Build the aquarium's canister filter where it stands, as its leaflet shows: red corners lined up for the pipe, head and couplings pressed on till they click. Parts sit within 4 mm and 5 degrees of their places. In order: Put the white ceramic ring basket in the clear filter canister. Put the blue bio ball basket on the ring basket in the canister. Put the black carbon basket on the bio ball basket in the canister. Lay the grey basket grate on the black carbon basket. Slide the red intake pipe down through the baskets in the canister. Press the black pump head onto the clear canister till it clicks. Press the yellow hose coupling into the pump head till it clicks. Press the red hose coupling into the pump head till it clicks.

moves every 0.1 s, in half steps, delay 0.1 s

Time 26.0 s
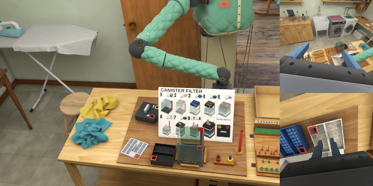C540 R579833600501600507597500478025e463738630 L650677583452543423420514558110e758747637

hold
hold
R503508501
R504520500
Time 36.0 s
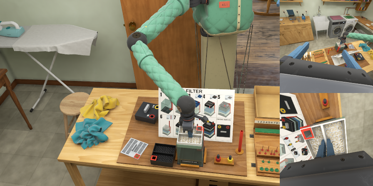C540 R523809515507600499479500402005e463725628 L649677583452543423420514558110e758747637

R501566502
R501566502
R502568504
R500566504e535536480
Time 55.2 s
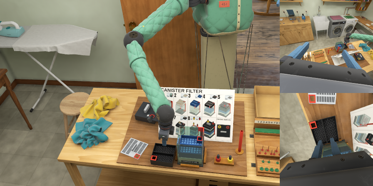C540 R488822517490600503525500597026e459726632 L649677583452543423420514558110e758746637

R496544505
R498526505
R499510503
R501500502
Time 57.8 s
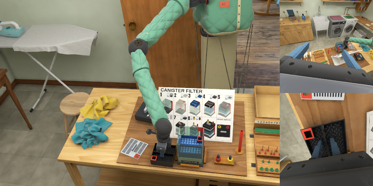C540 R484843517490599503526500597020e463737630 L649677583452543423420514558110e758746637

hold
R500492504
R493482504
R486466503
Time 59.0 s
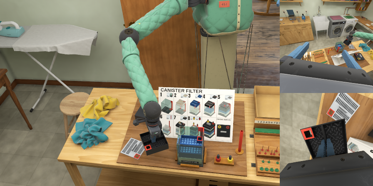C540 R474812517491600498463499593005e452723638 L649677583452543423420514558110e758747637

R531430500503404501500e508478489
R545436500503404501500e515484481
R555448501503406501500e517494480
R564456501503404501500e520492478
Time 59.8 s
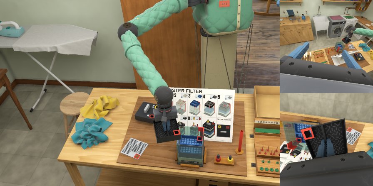C540 R495793515498600493403496478005e452714638 L649677583452543423420514558110e758746637

R576488499501406502500
R576492499501406502500e542506458
R571498502499412503500e539508462
R566502502499420503500e537510467
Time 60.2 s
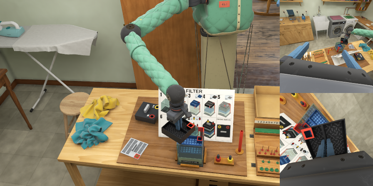C540 R511792515501600493438495421005e456714634 L649677583452543423420514558110e758747637

R564508501498434501500e540516464
R555518501498452501500e539518467
R535522502500474500500
R517516503500490500500
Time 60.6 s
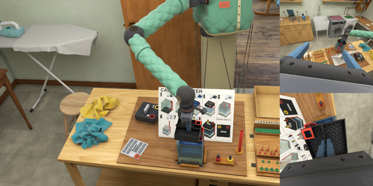C540 R523796515503600493477494403005e460716630 L650677583452543423420514558110e758747637

R504508503
hold
hold
hold
hold
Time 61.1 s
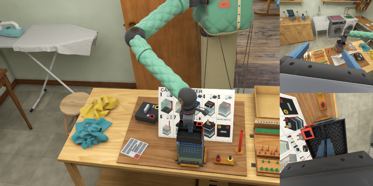C540 R523798515503600493479494402005e461717629 L649677583452543423420514558110e758746637

R500498504
R500502504499500503500
R500506504
R502506504
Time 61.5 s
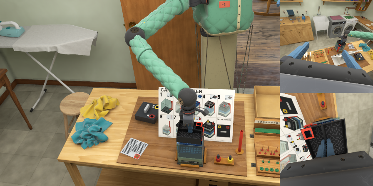C540 R523799515502600493479494402005e461717629 L650677583452543423420514558110e758746637

R505504504
R508502507
R509500509
R506500508
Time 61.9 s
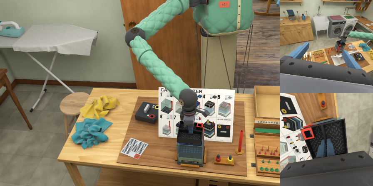C540 R524801515502600493479494402005e462718629 L649677583452543423420514558110e758746637

R505502504501498497500
R501506502503498496500
R498506501504500494500
R498504501504500494500
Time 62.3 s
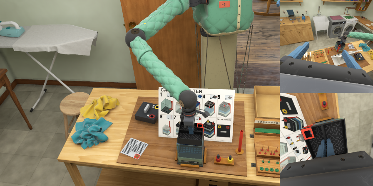C540 R524803516504600494479495402005e462719629 L649677583452543423420514558110e758746637

R498504501504500494500
R501504502503500496500
R501506502503500496500
R501504502503500496500
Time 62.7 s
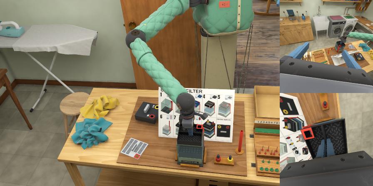C540 R524806515509600497479499402005e462722628 L649677583452543423420514558110e758746637

hold
R501496502
hold
hold
R502508504
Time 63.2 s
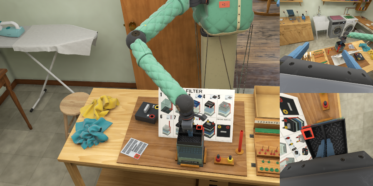C540 R523806515510599498479500402005e462722628 L649677583452543423420514558110e758746637

R502526504
R504546503
R503550501
R501542502
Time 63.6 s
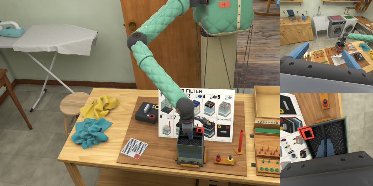C540 R524814515510599498479500402005e463725628 L649677583452543423420514558110e758746637

R501524502500500500500
hold
R500498504
R500496504
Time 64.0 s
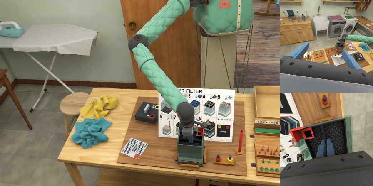C540 R524819515510599498479500402005e465728627 L649677583452543423420514558110e758746637

hold
hold
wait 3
R501496502500500500520
hold
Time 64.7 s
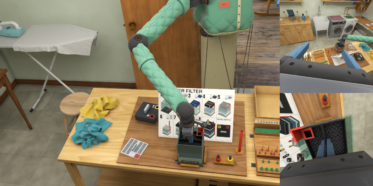C540 R524819515510599498479500402005e465728627 L650677583452543423420514558110e758747637

hold
hold
hold
R502486504
R504472503
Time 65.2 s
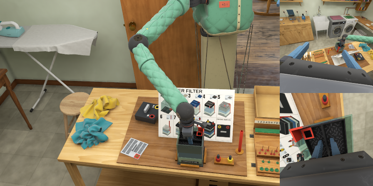C540 R523819515510599498479500402025e465728627 L649677583452543423420514558110e758746637

R504448503
R502430504
R493426499500504500500
R479432495499510498500
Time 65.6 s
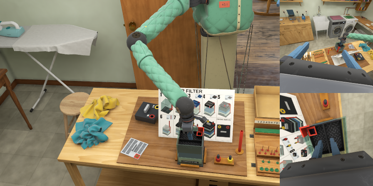C540 R523808515510599498479500402025e463725628 L649677583452543423420514558110e758746637

R452454493499524494500
R424472492496542488500
R399496496492562484500
R387512504488574481500e450516555
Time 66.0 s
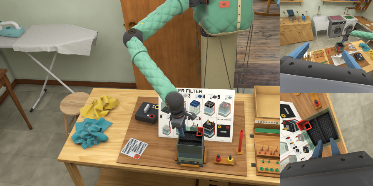C540 R512800513515599493457500410025e457722633 L650677583452543423420514558110e758747637

R381526518484578481500e442516566
R384532528483580484500e443518572
R394538539480578488500e447518572
R396544547479578490500e449512576
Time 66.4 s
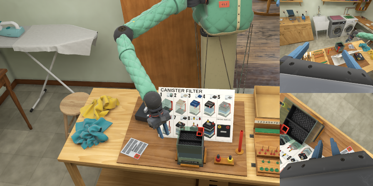C540 R487807517517595473415500447025e443724649 L649677584452543423420514558110e758746637

R404546554478574493500e457510569
R410546557478572496500
R418546560477570498500
R425548561480568501500
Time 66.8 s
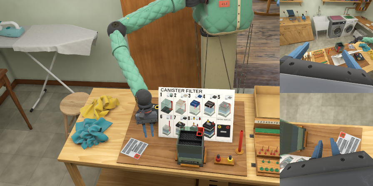C540 R464819529498587451400500504025e430725671 L650677583452543423420514558110e758747638

R429548559481566503500
R434552556482558505500
R441556548488546506500
R456554527491530505500
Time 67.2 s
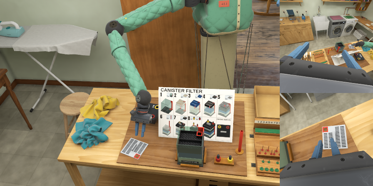C540 R452829540476581447409500541025e427728677 L649677583452543423420514558110e758747638

R473544505495516503500
R484530495e516516469
R492514493
R496502497
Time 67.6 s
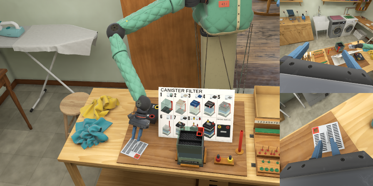C540 R446838541469579447414500551025e428732676 L649677583452543423420514558110e758747638

hold
hold
hold
R499504494
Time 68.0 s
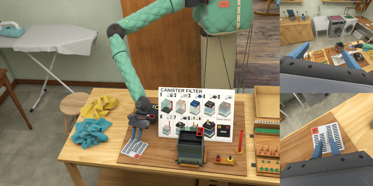C540 R445838541469579447414500551025e429732676 L649677583452543423420514558110e758747637

R495514487
R492524480
R489528479
R491524482
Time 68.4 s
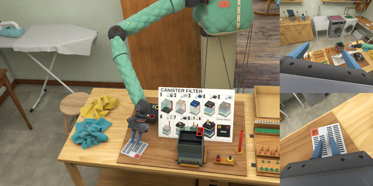C540 R443844536469579447414500551025e431735672 L649677583452543423420514558110e758747637

R495514491500498500500
R499502498
hold
R501494502
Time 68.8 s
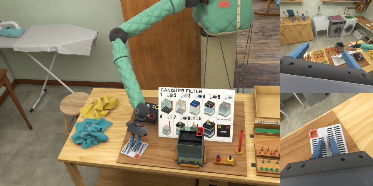C540 R443846535470579447413500550025e432736670 L649677583452543423420514558110e758747637

hold
hold
hold
R501496502500500500474
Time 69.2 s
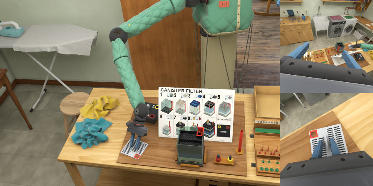C540 R443846535470579447413500550025e432737670 L649677583452543423420514558110e758747637

hold
hold
hold
hold
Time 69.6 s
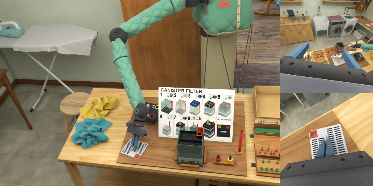C540 R442846535470579447413500550005e432737670 L649677583452543423420514558110e758747637

hold
R504488503
R504476503
R503452501500498500500
R507426501500492500500
R517402498500480500500e488462511
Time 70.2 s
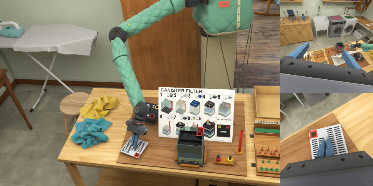C540 R443842534470579447413500549005e431735671 L649677583452543423420514558110e758747637

R530386493501462502500
R547382487503446501500
R562392486503436501500
R581400479503430501500
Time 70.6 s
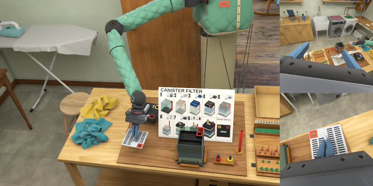C540 R448820533483580442404499527005e427726678 L649677584452543423420514558110e758747637

R595414476503428501500
R608428474501428502500e517486458
R620440472501424502500
R627452471502424504500
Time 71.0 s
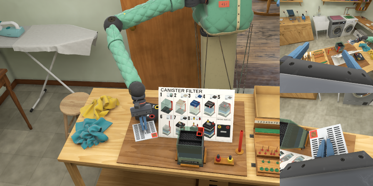C540 R467803528512581442403497476005e427720677 L649677583452543423420514558110e758747637

R629464472502424504500
R630474474499424503500
R633484474499422503500
R623494477499426503500e572528395
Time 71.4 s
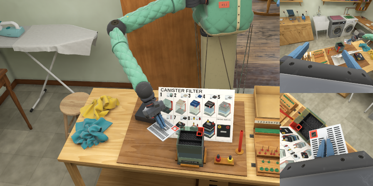C540 R493795521538582458430496428005e433722663 L649677583452543423420514558110e758747637

R614500477499434503500e575526401
R598508481498448501500e571526414
R576518486498466501500
R551516490498480501500
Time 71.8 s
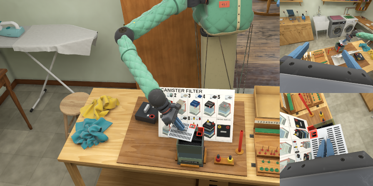C540 R516797516552583479470495405005e445726646 L649677583452543423420514558110e758747637

R523518497
R507514501
hold
hold
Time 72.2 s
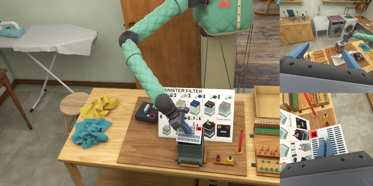C540 R523801514554583483479494402005e450729642 L649677583452543423420514558110e758746637

hold
hold
R503500505
R503504505501498502500
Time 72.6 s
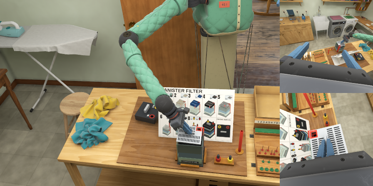C540 R523801514554583483479494402005e450729641 L650677583452543423420514558110e758747637

R503506505
R502506504
R505506506
R508502507
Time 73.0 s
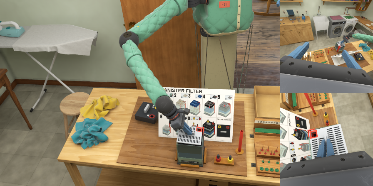C540 R523803515553583484480494402005e451730641 L649677583452543423420514558110e758747637

R508500507
R507502505
R505504504499500498500
R502506504501500497500
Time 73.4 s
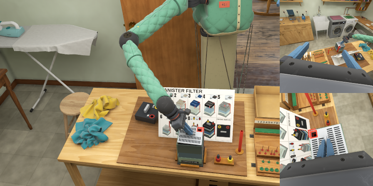C540 R524805516553583484480494402005e450731641 L649677583452543423420514558110e758747637

R502506504504500495500
R501506502504500494500
R501506502504500494500
R499508503504500494500
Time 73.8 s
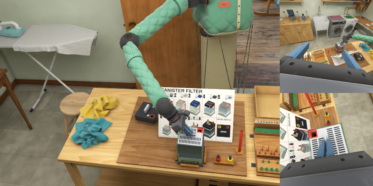C540 R524806515556581485479497402005e451732641 L649677583452543423420514558110e758747637

R501506502
R500506500503500496500
R500506500
R501508502
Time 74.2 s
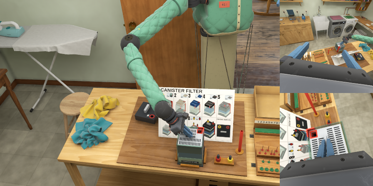C540 R524809515559580487479500402005e452735640 L649677583452543423420514558110e758747637

R502506504
R502506504
R501506502
R501506502
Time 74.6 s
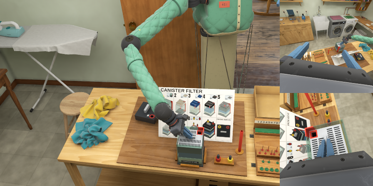C540 R524811515559580488479500402005e453736640 L649677583452543423420514558110e758747637

hold
hold
hold
R502496504500500500500
hold
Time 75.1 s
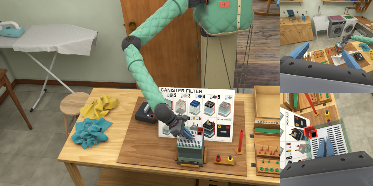C540 R524812515560579487479500402005e453736640 L650677583452543423420514558110e758747637

hold
hold
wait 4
R502496504500500500527
hold
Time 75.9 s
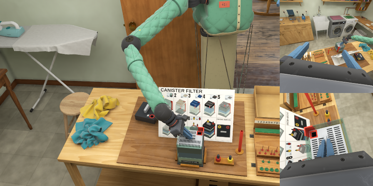C540 R524812515560579487479500402005e453736640 L649677583452543423420514558110e758747637

hold
hold
R503492501
R503484501
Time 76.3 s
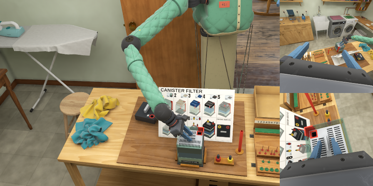C540 R524812515560579488479500402032e453736640 L649677583452543423420514558110e758747637

R504474503499500503500
R506460504499498503500
R515452503499496503500
R543454505502488508500
